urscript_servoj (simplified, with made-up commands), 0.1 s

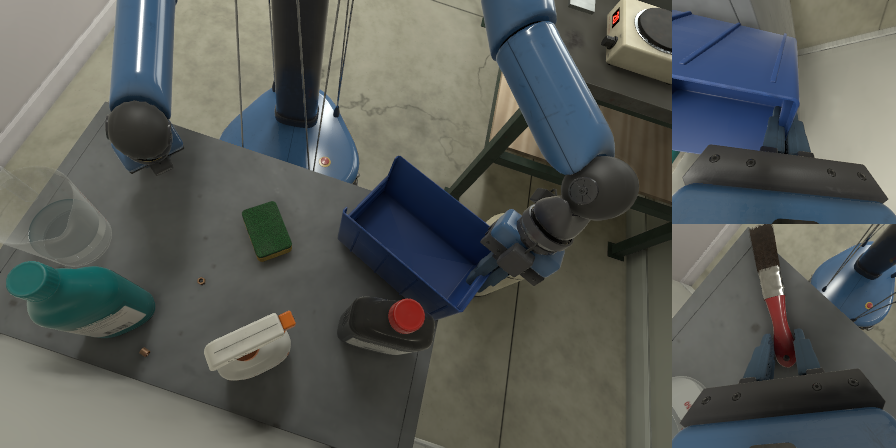R joints -12 32 49 -14 -104 -32, 527 -175 920, -33 -31 -89, -68 73 0, 30. L joints 25 45 41 19 -75 -62, 693 417 997, 31 -21 -93, 57 82 0, 7. Torso joints 830. Camera 871 139 1564, -38 6 -92, -12 99 12
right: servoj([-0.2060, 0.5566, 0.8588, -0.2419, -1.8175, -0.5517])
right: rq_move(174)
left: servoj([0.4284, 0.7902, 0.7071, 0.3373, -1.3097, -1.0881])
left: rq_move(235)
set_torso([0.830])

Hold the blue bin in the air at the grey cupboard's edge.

right: servoj([-0.2073, 0.5324, 0.9647, -0.2487, -1.8982, -0.5709])
right: rq_move(255)
left: servoj([0.4326, 0.7935, 0.7638, 0.3457, -1.3911, -1.0633])
left: rq_move(254)
